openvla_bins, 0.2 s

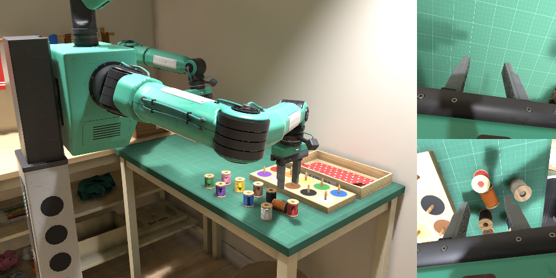R 234 125 1183, 1 95 31, -79 20 -58, 52. L -32 -90 1682, 11 97 20, -79 21 -58, 50. Base. Camera 1395, -2 -95 -31

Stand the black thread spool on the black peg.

127 128 130 127 128 128 121 128 128 128 128 128 128 115 128 128 128
